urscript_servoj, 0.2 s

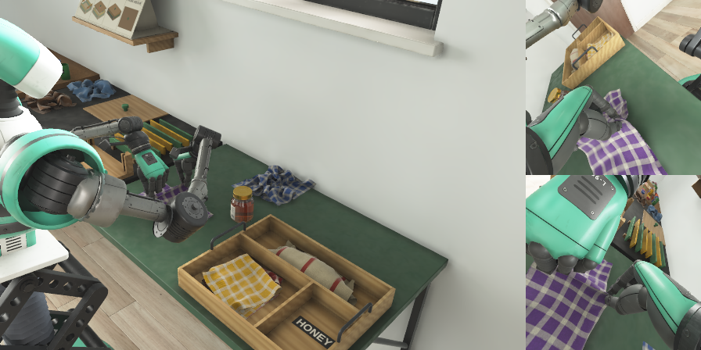R joints 60 18 -53 78 75 -75 -45, 525 23 67, 0 -1 -100, 4 100 -1, 0, tips 16 37 125, 18 51 125, 6 45 63, -10 43 56, -22 42 51. L joints 42 34 -46 112 72 -78 -35, 400 23 68, -1 0 -100, -1 100 0, 0, tips 16 -38 125, 18 -52 126, 6 -45 63, -10 -43 56, -22 -42 51. Torso joints 238. Base. Camera -244 -1034 888, 62 58 -52, 70 -71 5
servoj([1.0491, 0.3149, -0.9253, 1.3582, 1.3111, -1.3075, -0.7868]) # right
rq_move(255) # right
set_thumb([0.016, 0.037, 0.125]) # right
set_index([0.018, 0.051, 0.125]) # right
set_middle([0.006, 0.045, 0.063]) # right
set_ring([-0.010, 0.043, 0.056]) # right
set_little([-0.022, 0.042, 0.051]) # right
servoj([0.7305, 0.6006, -0.7997, 1.9559, 1.2580, -1.3601, -0.6142]) # left
rq_move(255) # left
set_thumb([0.016, -0.038, 0.125]) # left
set_index([0.018, -0.052, 0.126]) # left
set_middle([0.006, -0.045, 0.063]) # left
set_ring([-0.010, -0.043, 0.056]) # left
set_little([-0.022, -0.042, 0.051]) # left
set_torso([0.238])
set_base([0.000, 0.000, 0.0000])

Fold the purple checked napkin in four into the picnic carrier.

servoj([1.0671, 0.3217, -0.9136, 1.3855, 1.3186, -1.3350, -0.7604]) # right
set_thumb([0.017, 0.058, 0.117]) # right
set_index([0.021, 0.032, 0.117]) # right
set_little([-0.021, 0.041, 0.051]) # right
servoj([0.7581, 0.5982, -0.7864, 1.9728, 1.2813, -1.3931, -0.5950]) # left
set_thumb([0.017, -0.056, 0.118]) # left
set_index([0.020, -0.033, 0.118]) # left
set_base([0.000, 0.000, 0.0002])
